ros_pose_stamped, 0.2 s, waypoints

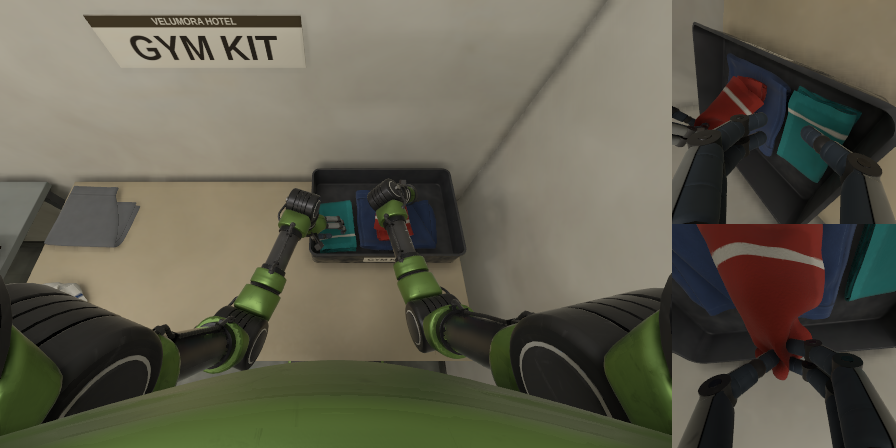R 627 -205 178, 56 0 -83, 0 100 0, 5, tips 0 -13 143, 12 10 144, -12 8 146. L 486 4 164, 16 -60 -79, -20 76 -62, 36, tips 0 27 146, 12 -26 146, -12 -26 147. Base. Head 0 64. Camera 96 0 1028, 44 0 -90, 0 -100 0
right_pose: {position: {x: 0.6272, y: -0.2054, z: 0.1782}, orientation: {x: 0.003, y: 0.956, z: 0.001, w: 0.294}}
right_gripper: {position: 0.0050}
right_thumb: {thumb_x: 0.0000, thumb_y: -0.0130, thumb_z: 0.1428}
right_index: {index_x: 0.0115, index_y: 0.0101, index_z: 0.1443}
right_middle: {middle_x: -0.0115, middle_y: 0.0082, middle_z: 0.1462}
left_pose: {position: {x: 0.4859, y: 0.0042, z: 0.1636}, orientation: {x: -0.123, y: 0.937, z: -0.323, w: 0.043}}
left_gripper: {position: 0.0364}
left_thumb: {thumb_x: 0.0000, thumb_y: 0.0273, thumb_z: 0.1455}
left_index: {index_x: 0.0115, index_y: -0.0262, index_z: 0.1465}
left_middle: {middle_x: -0.0115, middle_y: -0.0262, middle_z: 0.1465}
base: {forward: 0.0000, left: 0.0000, turn_left: 0.000}
head: {pan: -0.001, tilt: 1.117}

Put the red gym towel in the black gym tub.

right_pose: {position: {x: 0.5883, y: -0.2060, z: 0.2355}, orientation: {x: 0.003, y: 0.958, z: 0.000, w: 0.287}}
right_gripper: {position: 0.0000}
right_thumb: {thumb_x: 0.0000, thumb_y: 0.0122, thumb_z: 0.1282}
right_index: {index_x: 0.0115, index_y: -0.0082, index_z: 0.1350}
right_middle: {middle_x: -0.0115, middle_y: -0.0159, middle_z: 0.1331}
left_pose: {position: {x: 0.4857, y: 0.0038, z: 0.1632}, orientation: {x: -0.118, y: 0.938, z: -0.324, w: 0.042}}
left_gripper: {position: 0.0361}
left_index: {index_x: 0.0115, index_y: -0.0263, index_z: 0.1464}
left_middle: {middle_x: -0.0115, middle_y: -0.0263, middle_z: 0.1464}
base: {forward: 0.0000, left: -0.0006, turn_left: 0.000}
